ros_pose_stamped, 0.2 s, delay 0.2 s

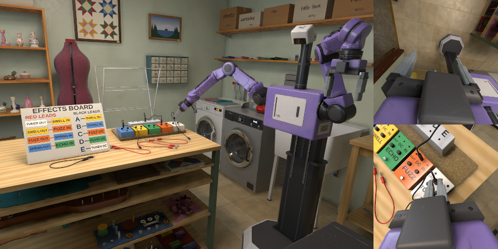R 413 -771 978, 51 -38 -77, -59 -80 0, 11. L 383 393 1304, 0 0 -100, 0 -100 0, 94. Base. Camera 1305 856 1413, -50 -82 -26, -86 51 3
right_pose: {position: {x: 0.4128, y: -0.7712, z: 0.9780}, orientation: {x: 0.894, y: -0.294, z: 0.322, w: 0.106}}
right_gripper: {position: 0.0107}
left_pose: {position: {x: 0.3832, y: 0.3935, z: 1.3037}, orientation: {x: 1.000, y: 0.000, z: 0.000, w: 0.000}}
left_gripper: {position: 0.0940}
base: {forward: 0.0000, left: 0.0000, turn_left: 0.000}

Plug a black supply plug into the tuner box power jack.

right_pose: {position: {x: 0.4130, y: -0.7844, z: 0.9778}, orientation: {x: 0.886, y: -0.296, z: 0.339, w: 0.115}}
right_gripper: {position: 0.0000}
left_pose: {position: {x: 0.3832, y: 0.3939, z: 1.3035}, orientation: {x: 1.000, y: 0.000, z: 0.000, w: 0.000}}
